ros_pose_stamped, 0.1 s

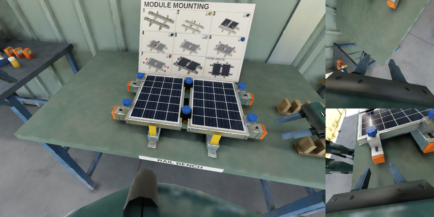R 381 -453 83, 20 75 -63, 96 -27 -1, 54. L 440 350 265, 51 0 -86, -86 3 -51, 54. Base. Head -6 46. Camera 110 -8 505, 69 -7 -72, -10 -100 0
right_pose: {position: {x: 0.3810, y: -0.4526, z: 0.0828}, orientation: {x: -0.722, y: -0.544, z: -0.338, w: 0.263}}
right_gripper: {position: 0.0537}
left_pose: {position: {x: 0.4399, y: 0.3505, z: 0.2647}, orientation: {x: -0.672, y: 0.691, z: -0.186, w: 0.191}}
left_gripper: {position: 0.0538}
base: {forward: 0.0000, left: 0.0000, turn_left: 0.000}
head: {pan: -0.099, tilt: 0.799}

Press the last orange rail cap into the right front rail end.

right_pose: {position: {x: 0.3733, y: -0.4805, z: 0.1272}, orientation: {x: -0.721, y: -0.545, z: -0.338, w: 0.263}}
left_pose: {position: {x: 0.4398, y: 0.3507, z: 0.2647}, orientation: {x: -0.672, y: 0.691, z: -0.186, w: 0.191}}
base: {forward: 0.0001, left: 0.0000, turn_left: 0.000}
